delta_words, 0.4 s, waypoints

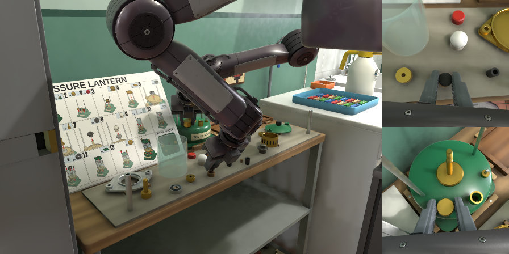R -12 340 1029, -3 81 59, 100 -1 5, 28. L 60 388 785, -32 81 49, 84 0 54, 20. Base. Camera 433, 0 33 94, 100 0 0

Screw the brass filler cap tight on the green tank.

R down 1 away 2 ccw 39 open 13 L down 1 away 1 tipaway 0 close 5 B500500500
